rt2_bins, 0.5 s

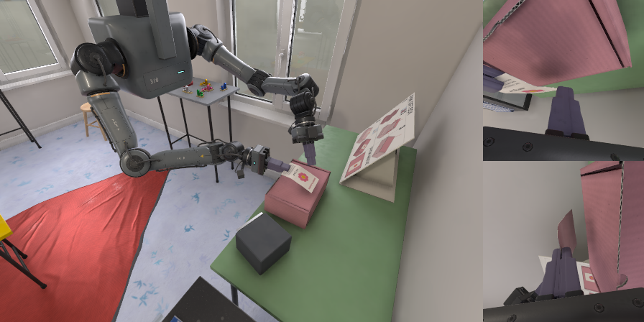R 649 -14 935, 99 14 -3, -3 0 -100, 0. L 709 55 946, 49 -46 -74, 68 73 0, 0. Base. Camera 871 -564 1420, -47 63 -62, 81 59 -2

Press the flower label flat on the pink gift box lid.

0 128 128 123 128 132 128 254 132 121 126 128 128 128 254 128 128 128
